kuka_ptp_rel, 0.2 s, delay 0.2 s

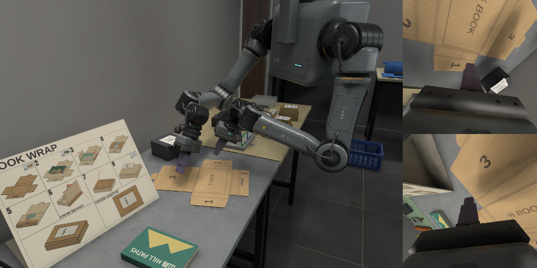R joints 32 9 -42 88 -63 -68 -8, 523 18 874, 40 19 -89, -80 -39 -45, 0. L joints 6 10 -48 115 -38 -84 -19, 345 -67 877, 37 -26 -89, 87 -24 43, 0. Torso joints 466. Base. Camera 745 905 1392, -30 -87 -38, -94 34 -2

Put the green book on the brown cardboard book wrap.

L: GRIP(0.3)
SET_base({forward 9.8, left 2.4, turn_left 5.85})
